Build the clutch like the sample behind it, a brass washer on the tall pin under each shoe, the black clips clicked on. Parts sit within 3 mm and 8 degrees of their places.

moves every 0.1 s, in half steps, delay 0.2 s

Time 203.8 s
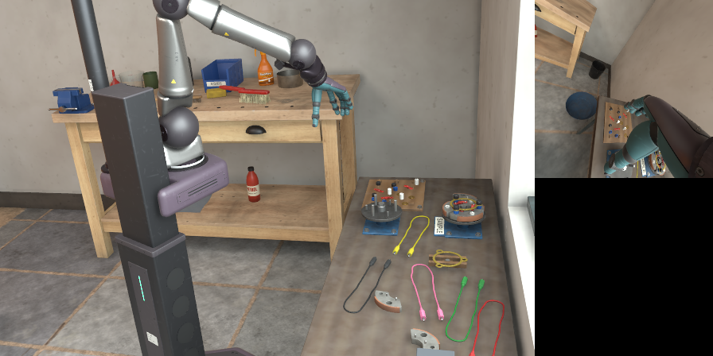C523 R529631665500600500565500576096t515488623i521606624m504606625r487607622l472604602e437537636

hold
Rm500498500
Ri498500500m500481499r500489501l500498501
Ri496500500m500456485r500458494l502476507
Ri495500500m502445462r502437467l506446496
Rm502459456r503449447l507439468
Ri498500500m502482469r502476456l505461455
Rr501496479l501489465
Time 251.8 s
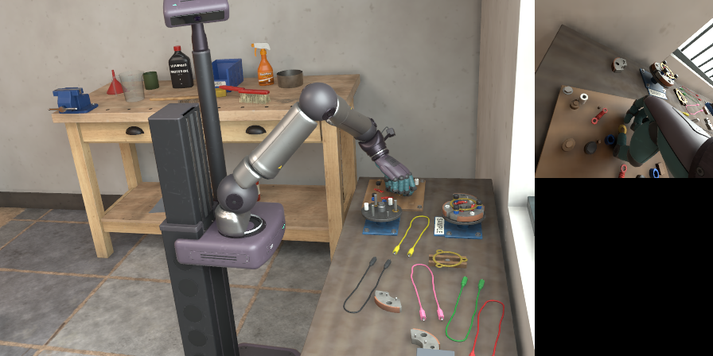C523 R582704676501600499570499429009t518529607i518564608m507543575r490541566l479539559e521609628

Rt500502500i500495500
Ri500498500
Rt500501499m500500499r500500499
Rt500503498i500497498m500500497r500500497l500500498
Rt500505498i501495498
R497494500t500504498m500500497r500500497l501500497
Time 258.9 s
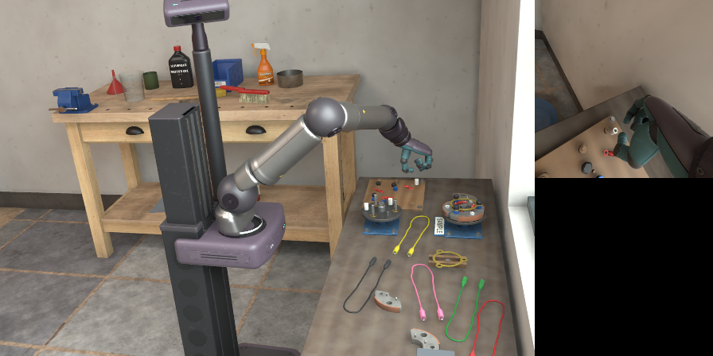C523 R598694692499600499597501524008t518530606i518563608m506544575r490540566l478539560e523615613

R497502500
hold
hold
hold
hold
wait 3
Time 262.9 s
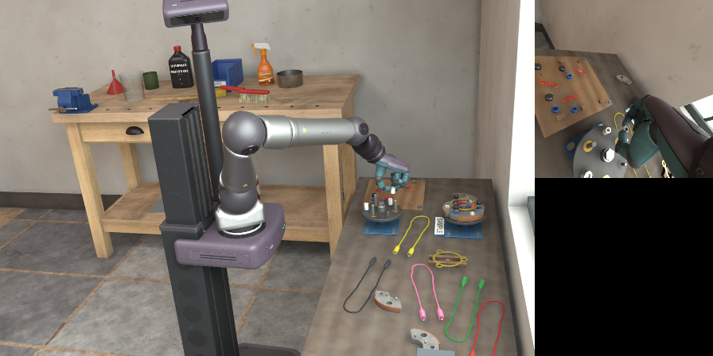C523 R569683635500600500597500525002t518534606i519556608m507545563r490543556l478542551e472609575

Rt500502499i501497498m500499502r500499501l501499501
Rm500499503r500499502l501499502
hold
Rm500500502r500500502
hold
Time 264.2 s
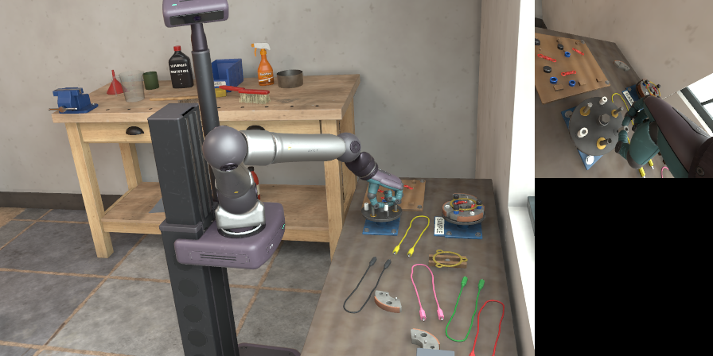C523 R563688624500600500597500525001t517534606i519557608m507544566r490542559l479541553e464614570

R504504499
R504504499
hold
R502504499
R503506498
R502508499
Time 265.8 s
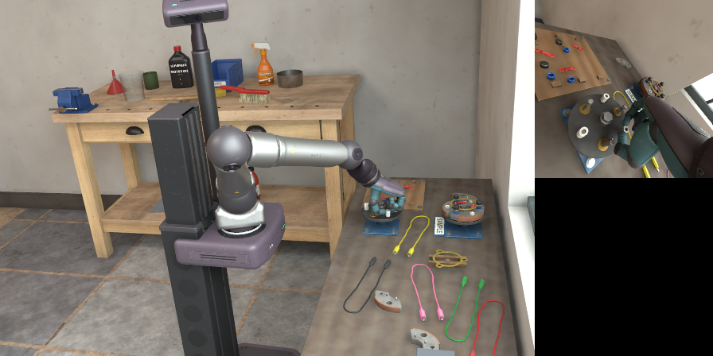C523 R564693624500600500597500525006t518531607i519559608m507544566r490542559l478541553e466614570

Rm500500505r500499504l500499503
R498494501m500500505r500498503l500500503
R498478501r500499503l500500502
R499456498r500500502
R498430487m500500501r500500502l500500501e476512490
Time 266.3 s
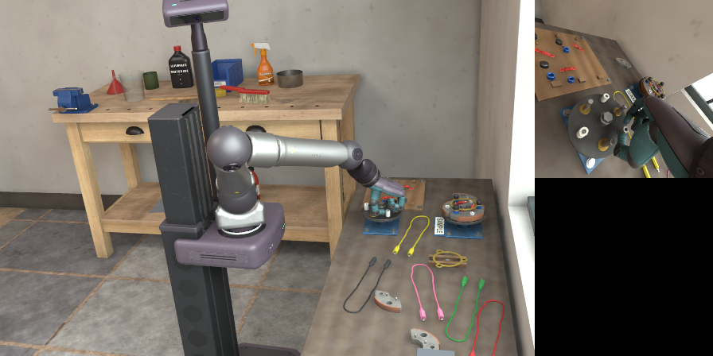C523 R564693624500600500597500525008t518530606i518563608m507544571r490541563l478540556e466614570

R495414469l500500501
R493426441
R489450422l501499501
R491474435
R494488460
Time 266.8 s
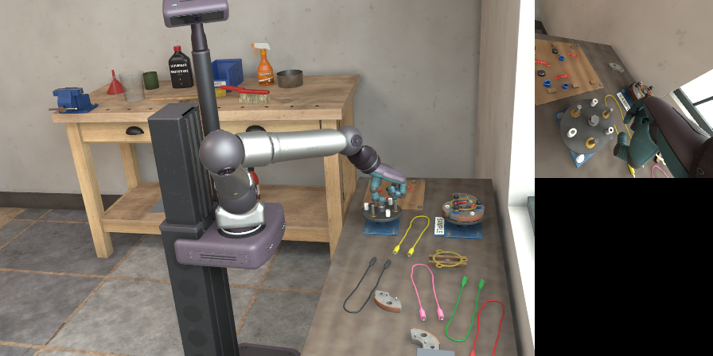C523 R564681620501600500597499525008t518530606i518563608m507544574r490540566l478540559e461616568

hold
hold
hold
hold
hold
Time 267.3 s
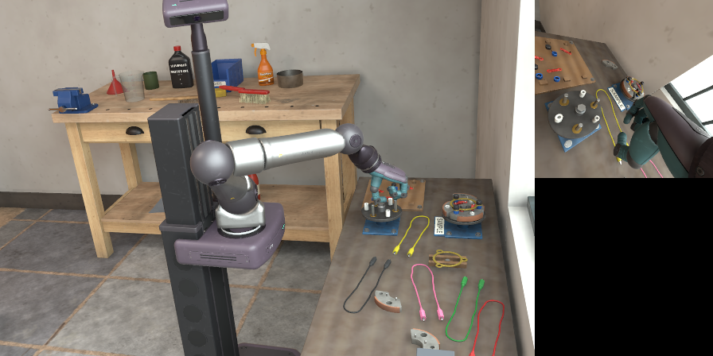C523 R563677611500600500597499525008t518530606i518563608m507544574r490540566l479539559e456620565

Rt500497504i499504506m499500504
Rt500486514i498517515m499502521
Rt501470518i503532517m498522543
Rt499465512i505535509m499555545
Rt498472503m501558528
Rt497485498i504510498m502538507
Ri503503499m502517499
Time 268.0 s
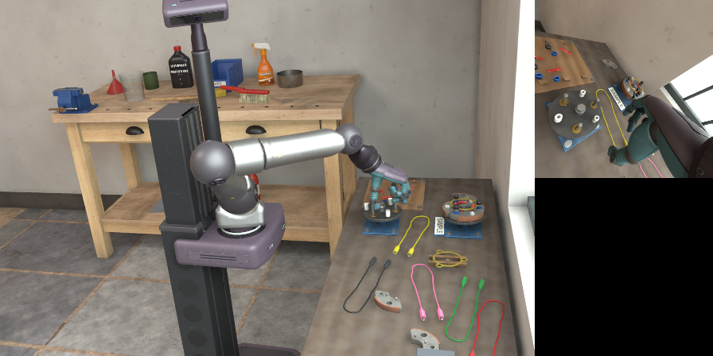C523 R563677611500600500597499525062t518503625i519595626m504565617r490540566l479539559e456620565

hold
Rm500503500
hold
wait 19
R498490472498498501500t500506501i500496501m500495500
R497482441497498500500t500518501i500484501m500487500e483530480
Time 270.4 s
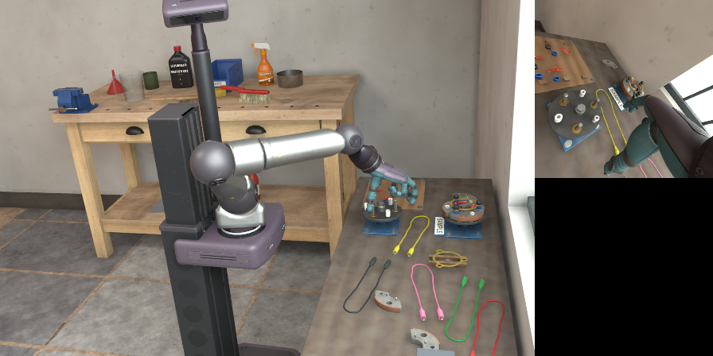C523 R563677611500600500597499525096t515488623i524605624m506606625r490540566l479539559e456620565

R496480405494496499500t500517501m500487500e475546471
R495484379494494499500t500515501i500488500m500487501
R494490364492494499500t500514500i500488500m500487500
R493494358492494499500t500508500i500487500m500488500
R493498355492494499500t500507500i500494500m500489500e480556472
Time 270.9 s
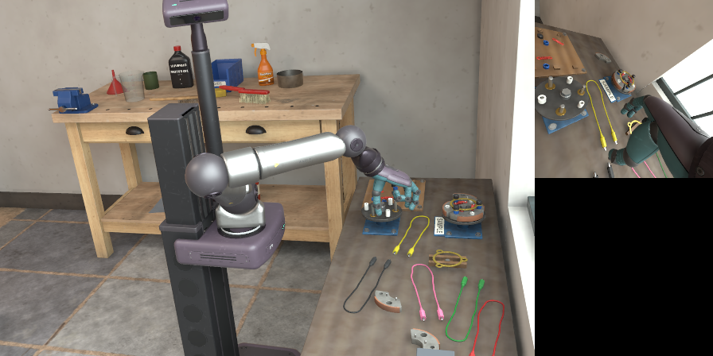C523 R563675596501600498596500527067t515507624i524588625m506590625r490540566l479539559e453626561

R493500355493494497500i500496500m500495500
R493500355493492497500t500499500i500499500m500501500
R493500355492492499500t501515498i499490499m500494499r500501499l500500499e501548480
R493498355492492499500t500501500i500499500m500498500r499500500l500500501e509544481
R494500357492494499500t501518497i499491499m500490498r500500499l500500499e517540483
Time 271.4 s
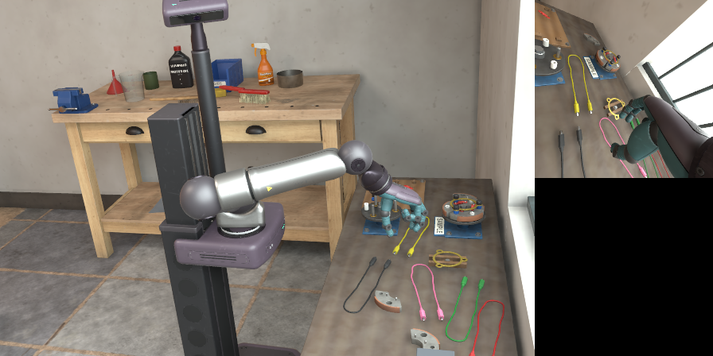C523 R563674570502600494595500531048t515515624i524578625m506579625r490540566l479539559e449636556

R494500357492494499500t499494501i500504501m500501501r500500501l500500501e523536484
R494500357492494499500e530532486
R494500357490494497500i501505500e537530486
R494502357492494496500m500502500
R494508357492494496500
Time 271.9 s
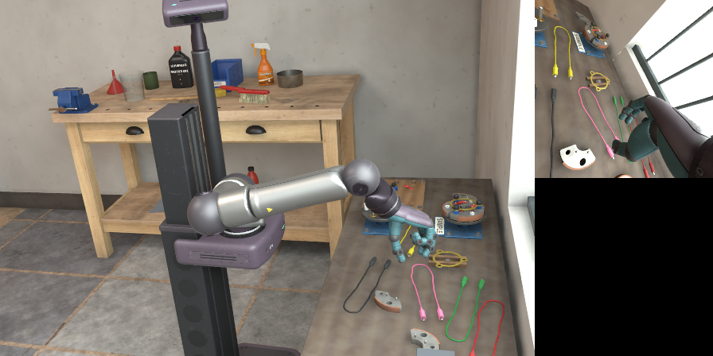C523 R562674537504599488593500536041t515519624i523576626m506576626r490540566l479539560e452645552

R493518358492494499500
R494536367492494499500e566534493
R493556380492494499500
R494570411493494497500
R495574445493496497500
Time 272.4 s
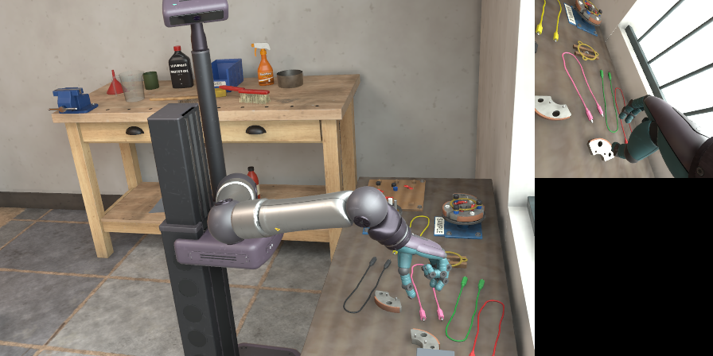C523 R562678509507598484592500540044t515517625i524576625m506577625r490540566l479539560e463650551

R498554472
R497530490
hold
hold
hold
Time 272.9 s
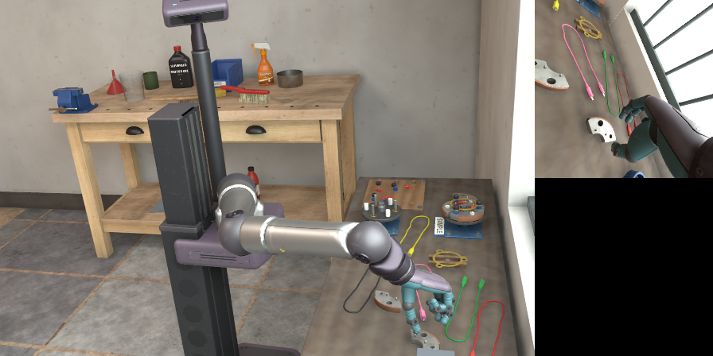C523 R561689499508598481591500542044t515517625i524576625m506577625r490540566l479539560e468657549

hold
hold
R500498503
hold
R501498504
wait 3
R498522514
R500546524
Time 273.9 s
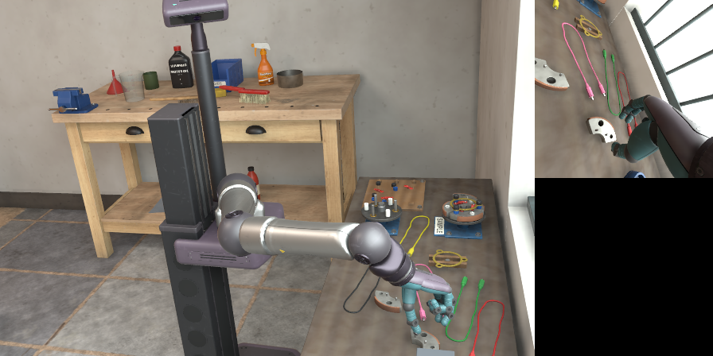C523 R562690499508598481591500542044t515517625i524576625m506577625r490540566l479539560e468657549

R499562523e475538493
R499560516t500506500i500496500m500495500
R499544508
R499524506t500506500i500496500m500495500
R500510503t500505500i500496500m500495500
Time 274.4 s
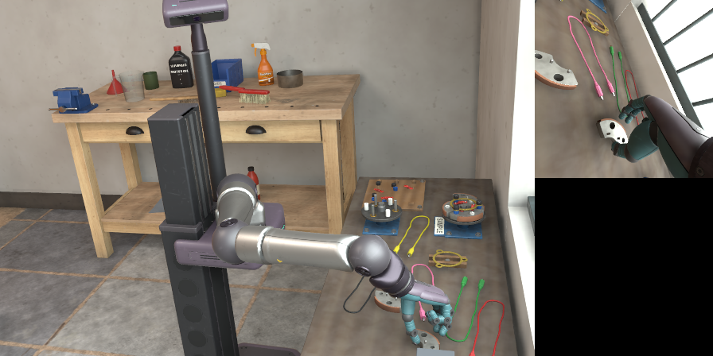C523 R562699502508598481591500542040t515520625i524574625m506574625r490540566l479539560e464662549

Rt500505500i500496500m500495500
Rt500501500i500496501m500495500
Rt500502499i499500500m500499499
Rt501510497i499498499m500496498r500500498l500500499
Rt502518495i499495498m500494497r500500497l500500497
Rt502520495i499492498m500491497l501500497
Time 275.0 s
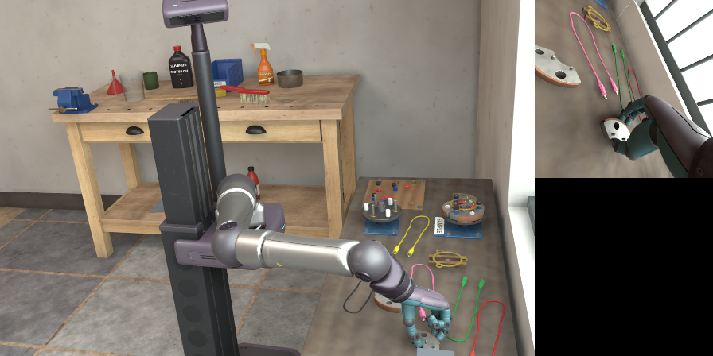C523 R562701502509598481591500542031t515523625i524569626m506569626r490540566l479539560e464663548

Rt501518495i499491498r500500497
R500496503r500500497l501501497
R500486503r500500497
R498472504500502500500r500500497l500500498
R499446508500512500500r500500497l500500498
R499422516500526500500
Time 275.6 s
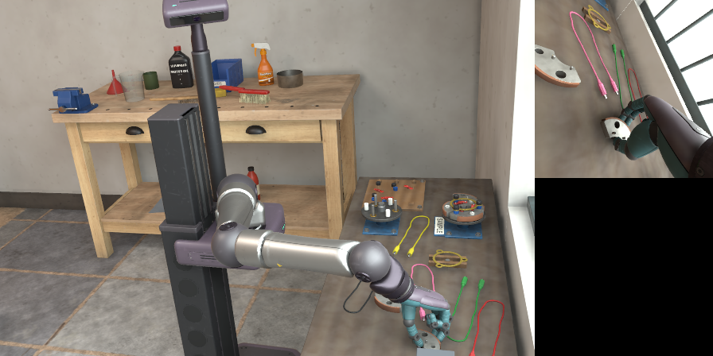C523 R562701502508598481591500542028t515526624i523570625m506570625r490540561l479540555e464663548

R501400539500542500500m499490497r500501497l500501498e456432514
R501392568500556500500
R502404599499564498500
R500426625499566498500t500517495r499501499l500501499e435382543
R500454642500568497500e449374556
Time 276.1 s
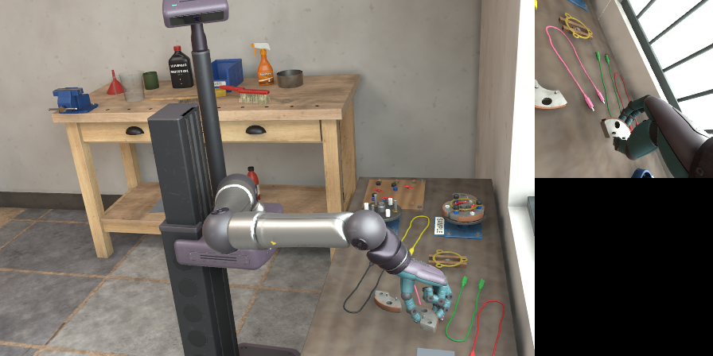C523 R562686506504598480597501524028t515526624i523570625m506569625r491541557l479541552e458653550

R502474651502568499500e470370565
R501488654502568499500r500502499e493364576
R501496654502568499500e516366584
R498500653502568499500e536372592
R501500654502568499500e554384597
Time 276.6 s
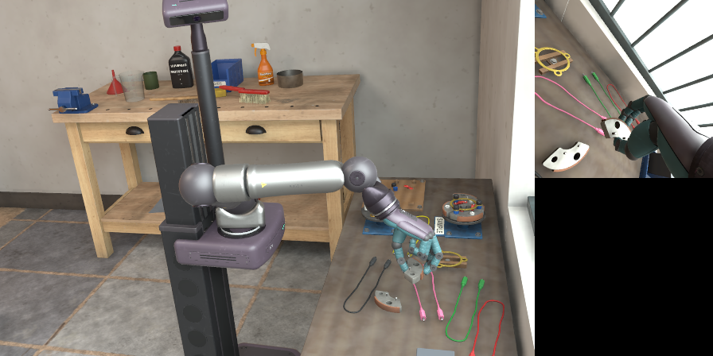C523 R562676533495598479598500478028t515526624i523570625m506569625r490542556l478542551e449627561

R500500652502568499500e567398597
R500500652500570500500e579414594
R499498650499570498500e587430588
R499496650499570498500e591446580
R499496650499568498500e597462571
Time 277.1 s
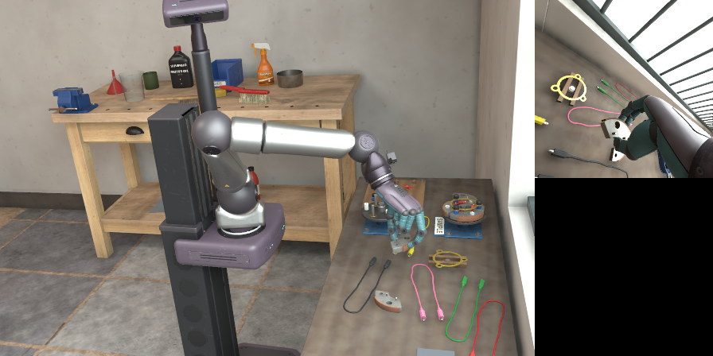C523 R561677563486598484577501437028t515526624i523569625m506569625r490543556l478542551e459604579

R499496650500568500500e603478562
R499498650500568500500e609492553
R499498650500570500500e612504548
R499502650500568500500e617516544
R498506646501566502500e611516553
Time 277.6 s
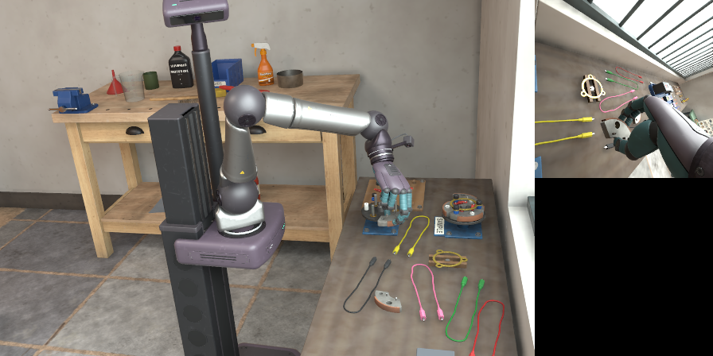C523 R561676590481598491544500410028t514526624i523569625m506569625r490543556l478542551e478597594

R498516629501558502500e598514558
R497522603501548502500e576510559
R497518566500530500500e549508541
R497510534500516500500e526504523
Re511502509
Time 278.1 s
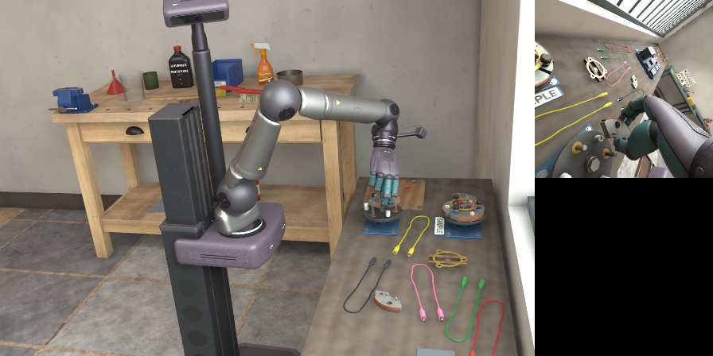C523 R561679621479598500498500400028t514526624i523569625m506569625r490543556l478542551e498599605

hold
hold
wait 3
R498498497
R497500495
hold
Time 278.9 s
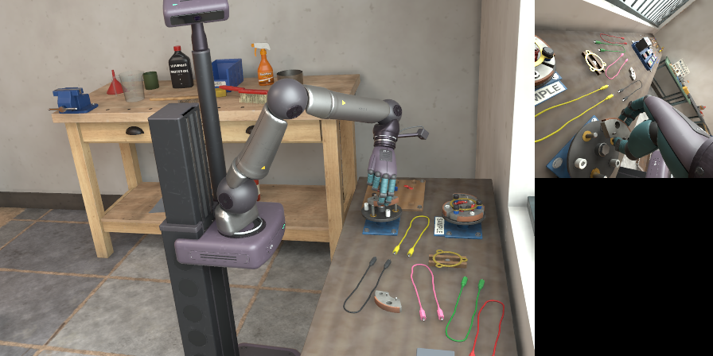C523 R560680625479598501491500400028t514526624i523569625m506569625r490543556l478542551e501599607

hold
R499498498
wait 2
R501498502501502502500
R502498503501504502500
hold
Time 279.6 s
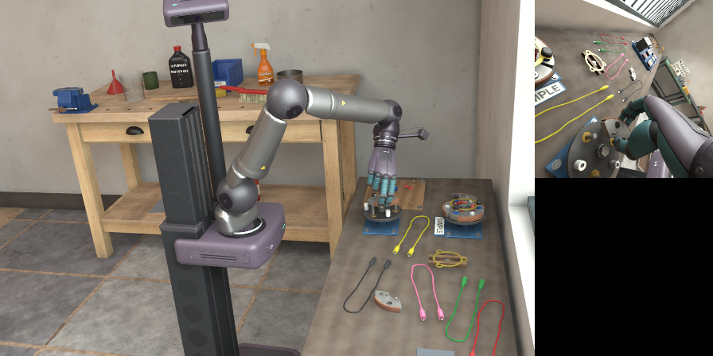C523 R561680625479598501491500400028t514526624i523569625m506569625r490543556l478542551e501599607

hold
hold
R496500498
R496502498
hold
R496502498
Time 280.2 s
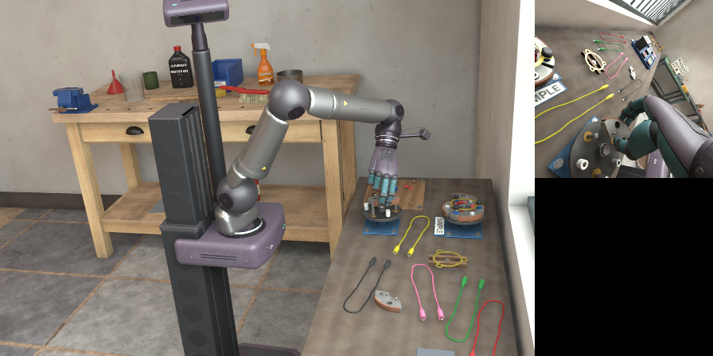C523 R561680625478598502490500401028t514526624i523569625m506569625r490543556l478542551e502600607

R495502496
R492506496
R493508497
R496510498
R497514500t500517496
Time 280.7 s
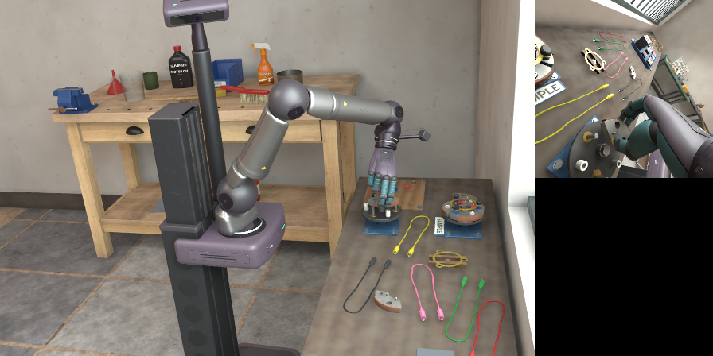C523 R561681625478598502490500401028t514526624i523569625m506569625r490543556l478542551e502600607

R497518500
R497518500
R497514500
R497512500
R497512500t501513497i500494499m500493498
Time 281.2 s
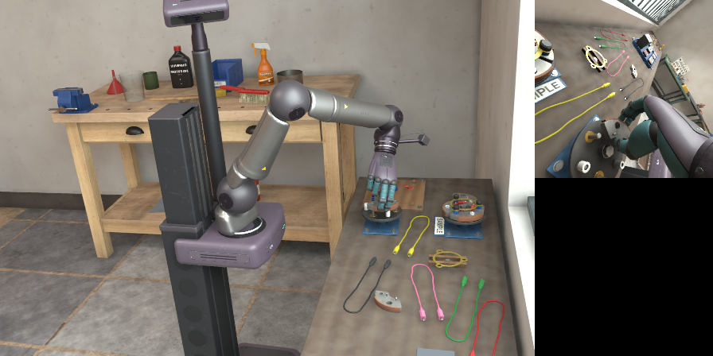C523 R560684625478598502490500401028t514526624i523569625m506569625r490543556l478542551e503600607

R497510500t500504499i500498499m500498499
Rt500499500i500501500m500501500
R497506500500498500500t500496500i500503500m500503500
Rt500495500i500503500m500503500
hold
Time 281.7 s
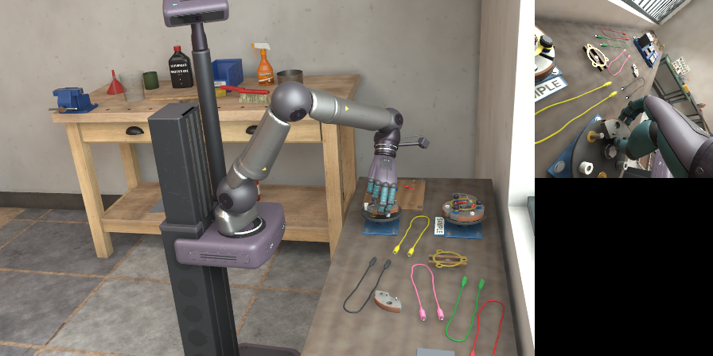C523 R560686625479598502490500401029t513526624i524570625m506570625r490543556l478542551e503601607

Ri499500500
Rt501495501i500499500
Rt501494501i500499500
R498502501t501493501
R497494502m500499500
R497482500499498498500t502487501i500503500m500503500r500499502l500499501
R494466482499484498500t502486501i500504500r500498504e464482498
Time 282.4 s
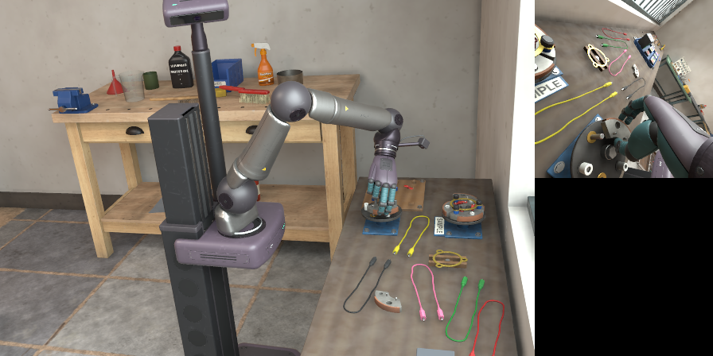C523 R560686624479598502490500400033t513525623i524572625m506574625r490543556l478542551e503601607

R491454460499466496500t502486501r500497505l500498505e432468494
R485454427501444494500t501494501r500499506l500499504e393456490
R478462400500428493500t500503500e357446503
R474476384501420492500t500506500m501500500r500501503l501500502e336436545
R472486378501416492500r500500502e337436598
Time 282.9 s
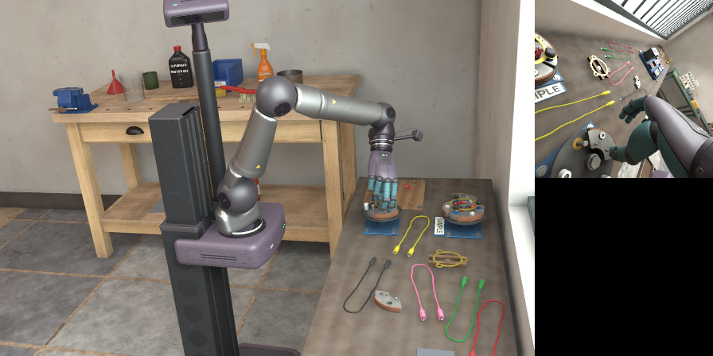C523 R559680617481598499510501401051t515510625i524576625m506576625r490541562l478540556e494596606

R472492378503414493500t500503500r500500502l500500502e360446638
R473496379504416492500l500500502e398464643
R477496384503420490500r500499501e436482614
R479496387502426489500
R482494388502430489500l501500501
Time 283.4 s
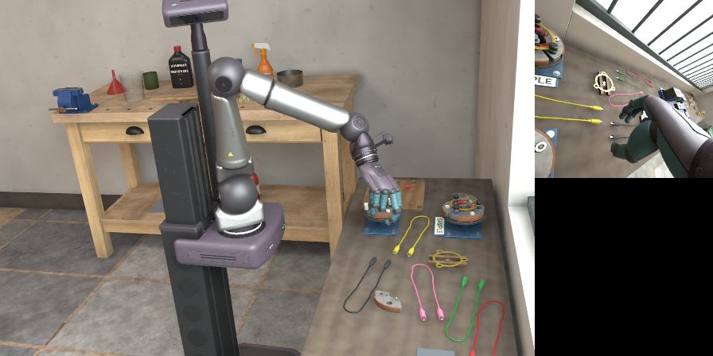C523 R555678596486599494558503419045t515516625i524576625m507576625r490541565l478540558e465585622

R482494385503430490500e460510423
R480494382504428492500e435528357
R478496376505422494500e417554314
R476498373505418494500e414582299
R475504371507414495500e422612293
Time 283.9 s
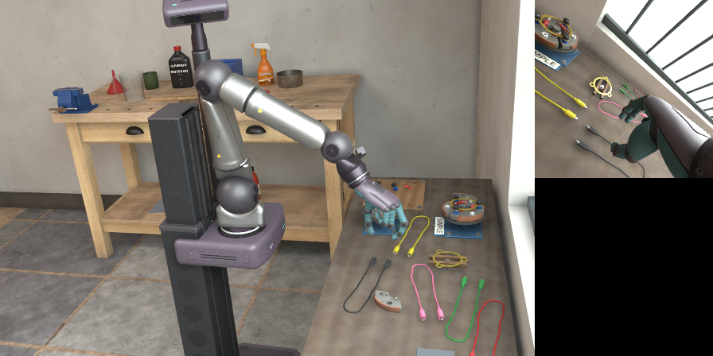C523 R552678574494600493590502457045t515517625i524576625m507576625r490540566l479540559e457586619

R475514371507414495500e441638299
R476530373506412498500
R478548383507414500500
R482564409506424501500
R487570440506440501500
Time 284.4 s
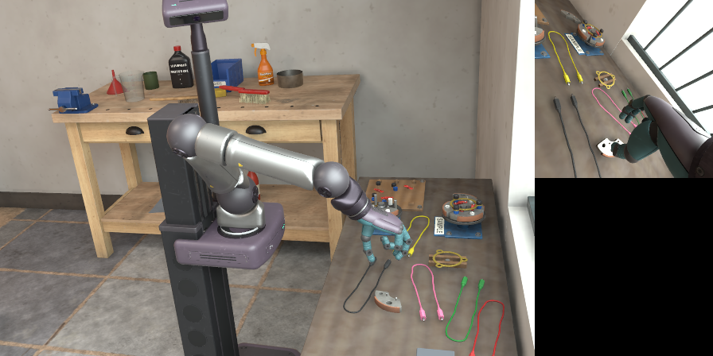C523 R548679549500600497599500513045t515517625i524576625m507576625r490540566l479540559e443607579

R492554471504462502500
R496530488501480502500
hold
R498502501
hold
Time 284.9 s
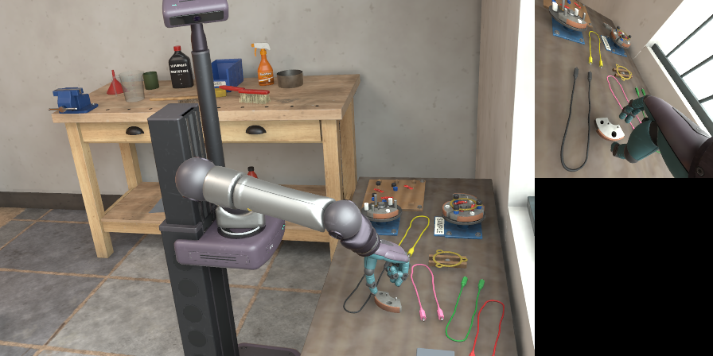C523 R546690536500600501587500550045t515517625i524576625m507576625r490540566l479540559e447627561

hold
hold
hold
R499496506
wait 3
R500498503
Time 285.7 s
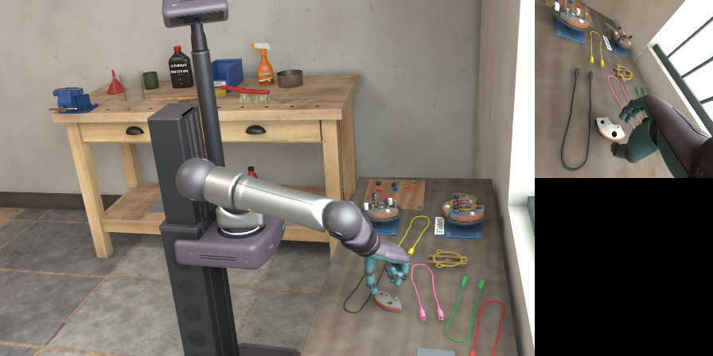C523 R546690536500600501586500550045t515517625i524576625m507576625r490540566l479540559e448627561

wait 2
R503522510499498498500
R506544518
R504562519
R502560513t500505500i500496501m500495500
R500544507
R500524503t500505500i500495500m500495500
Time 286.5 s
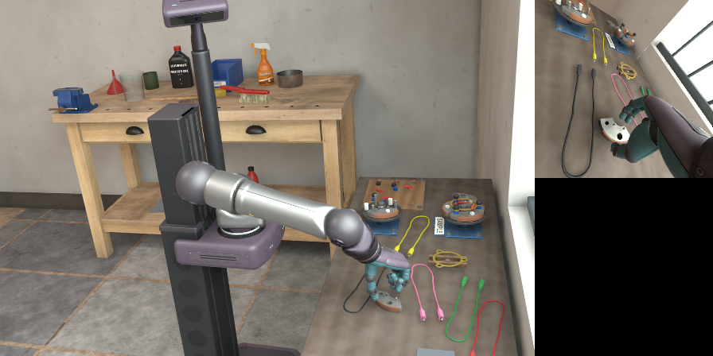C523 R547695538500600500586500551045t515517625i524576625m507576625r490540566l479540559e448629560

Rt500505500i500493500m500495500
R500504503t499500500i500493500m500498500
Rt500502499i500499499
Rt500510498i500497499m499497499r500500499l500500499
Rt502518496i499495498m499494498r500500497l500500497
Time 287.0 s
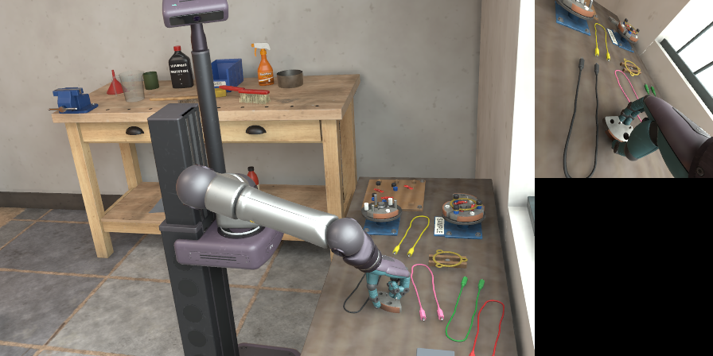C523 R547701539501600500586499551034t515520625i524569626m507570626r490540566l479540559e448631559

Rt502521495i499492498m499491497
Rr500500497
Ri499491498m500490497r500500497l501500498
R498496501l501501498
R498488501r500500497l500501498
R500474503r500500497l500500498
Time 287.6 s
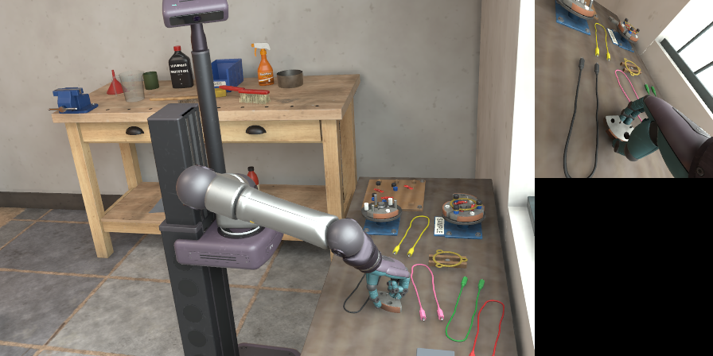C523 R547701539501600500586499551031t515523624i523569625m506570625r490540562l479540556e448631559

R500450507498506501500e493476515
R499428516498516501500i500491498r500501498l500501498
R500406534500526500500
R502396558500534500500
R504406585500538500500r499501499l500501498
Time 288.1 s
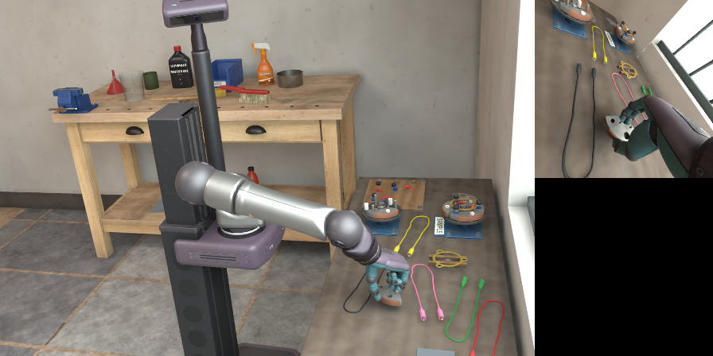C523 R547695539500600500587500549031t515523624i523569625m507570625r491540558l479540553e447628561

R506424609500540500500
R507448625500540500500
R507466635500540500500r500501499
R509482641500540500500
R507494642502542499500
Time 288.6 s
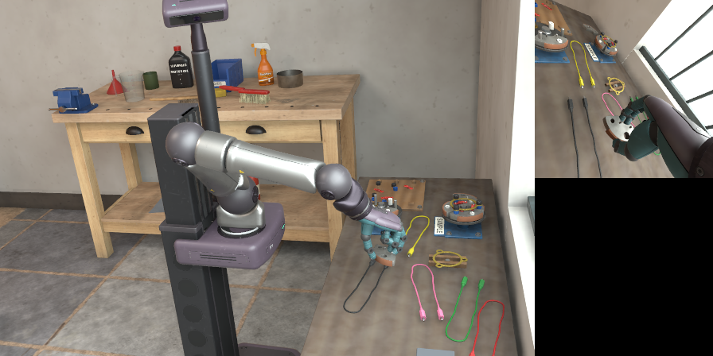C523 R548679553500600500596500528031t515523624i524569625m507570625r490541557l478542551e442609578

R507500642502542499500
R508502639502542499500e523432653
R505504629501538502500e515456622
R504508617501534502500e497482561
R506506609501532502500e485500513
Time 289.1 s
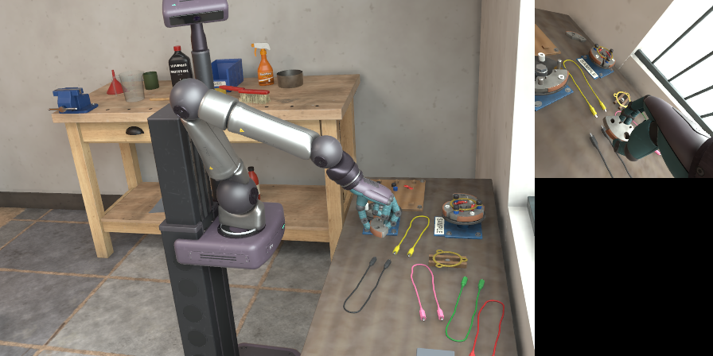C523 R550675583501600500600499497031t515523624i524569625m507570625r490542556l478542550e444591606

R507500610502532499500e487504495
R507498617500534497500e498500501
R509498626500538497500e515494514
R509500633502540499500e533488523
R508504636502542499500e551486527
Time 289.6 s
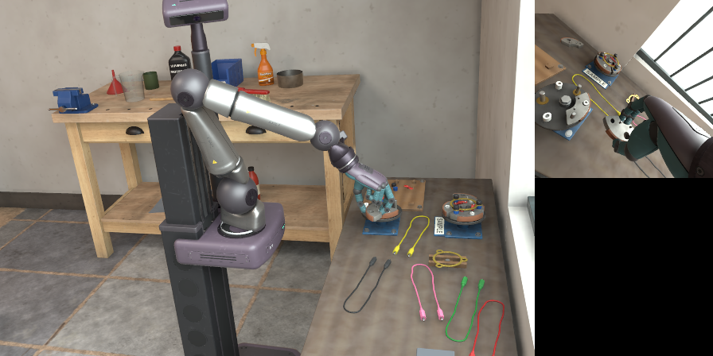C523 R551677604499600500597501476031t515523624i524569625m507570625r490542556l478542550e443589614

R509508633502542499500e563484536
R507514617502536499500e566484544
R505520594500528497500e557488550
R503516559502518499500e539492541
R501510529500510500500e520496525
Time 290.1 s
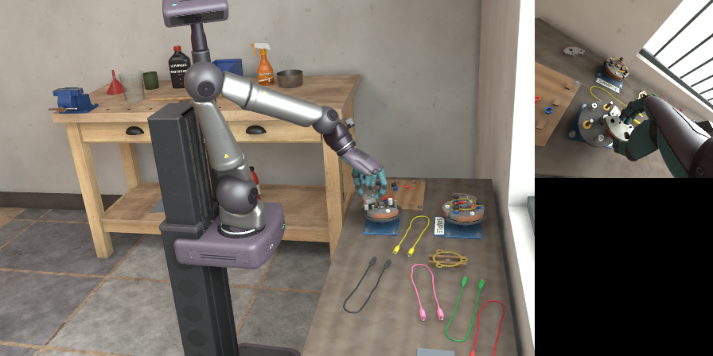C523 R552678633500600500586500449031t515523624i524569625m507570625r490542556l478542550e452586620

R500502510
hold
hold
hold
R499500496500500497500
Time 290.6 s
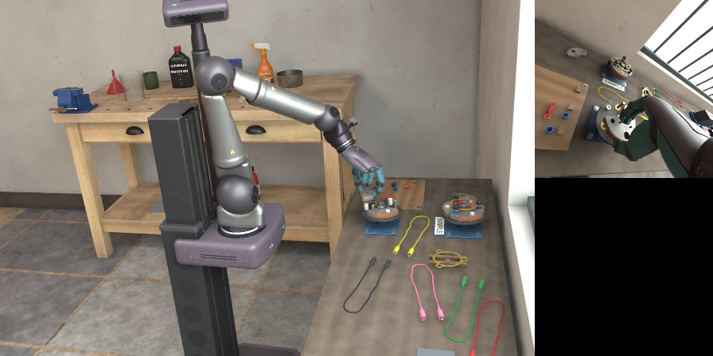C523 R553680640500600500582500443031t515523624i524569625m507570625r490542556l478542550e457585625

R498500494501502494500
R498500494501502494500
R499500496
R499502496
R501506494e505500497
R499508496
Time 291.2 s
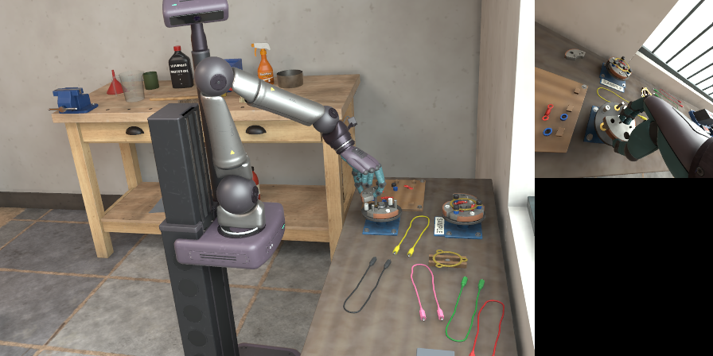C523 R553680640502600500581498442031t515523624i524569625m507570625r490542556l478542550e457585624

R499510498
R499514498
R499518498
R498520501
R498518501
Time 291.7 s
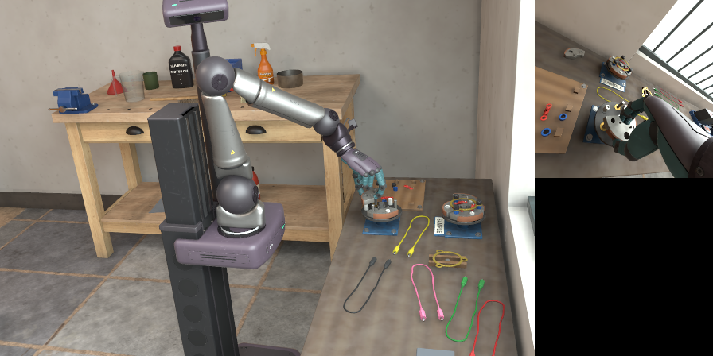C523 R553682639502600500581498442031t515523624i524569625m507570625r490542556l478542550e458585625

R498512501
R500508500t502514497i500493498m499493497r500501500
R500508500t501505499i500498499m500497499
R498508501t500499500i500501500m500501500r500499500
R498508501t500497500i500503500m500503500r500499500
